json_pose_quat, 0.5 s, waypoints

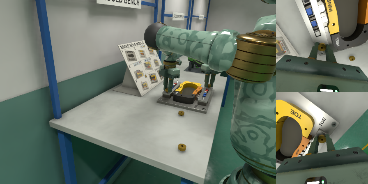R 414 -267 61, 0 0 -100, -42 -91 0, 25. L 523 -22 61, 0 0 -100, -98 19 0, 24. Base. Camera -41 738 409, 67 -64 -37, -68 -73 3
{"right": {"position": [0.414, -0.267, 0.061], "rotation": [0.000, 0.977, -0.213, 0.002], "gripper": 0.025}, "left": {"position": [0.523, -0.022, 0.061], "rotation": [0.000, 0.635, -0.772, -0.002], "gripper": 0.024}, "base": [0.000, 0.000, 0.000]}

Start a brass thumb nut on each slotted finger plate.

{"right": {"position": [0.413, -0.265, 0.060], "rotation": [-0.003, 0.710, -0.704, -0.001], "gripper": 0.000}, "left": {"position": [0.523, -0.023, 0.060], "rotation": [0.002, 0.123, -0.992, -0.001], "gripper": 0.015}}
